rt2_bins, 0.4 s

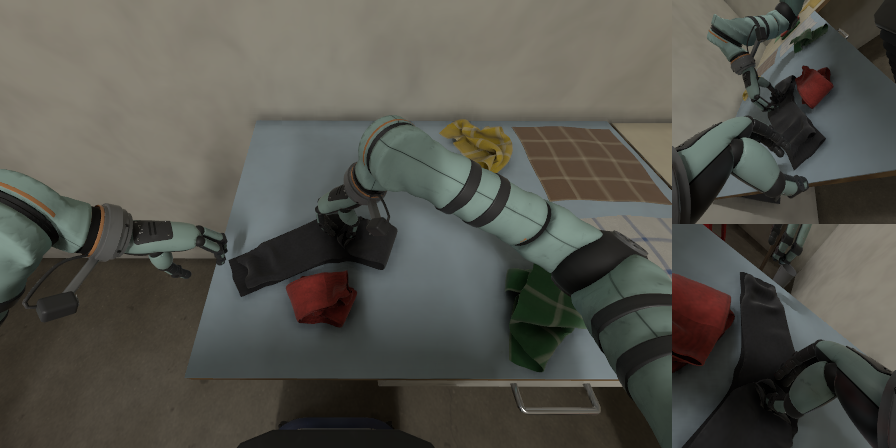R 504 -8 150, -6 -17 -98, 37 91 -18, 20, tips 13 23 104, 18 55 105, 3 55 105. L 418 204 189, 2 -5 -100, -47 88 -6, 38, tips 13 -14 105, 17 -64 105, 4 -65 106. Base. Head 0 38. Camera 228 1 566, 58 0 -82, 0 -100 0

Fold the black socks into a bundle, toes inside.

0 130 135 128 154 117 127 162 128 126 128 128 131 128 128 131 128 128 128 128 128 128 128 134 128 128 128 128 128 128 128 128 128 128 128 128 128 128
